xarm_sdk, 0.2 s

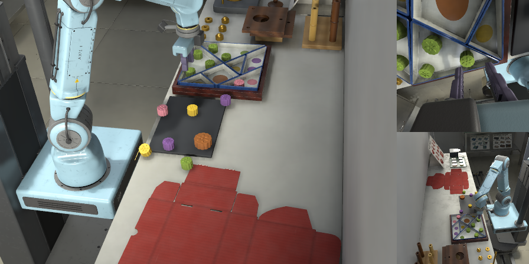R 346 273 68, -1 0 -100, -14 -99 0, 38. Camera 694 -1077 942, -19 75 -64, 98 20 -6
arm.set_servo_cartesian([346.5, 273.2, 68.4, -179.9, 0.4, -8.1])
arm.set_gripper_position(450)

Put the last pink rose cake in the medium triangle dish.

arm.set_servo_cartesian([337.4, 237.6, 82.3, -179.9, 0.3, -11.4])
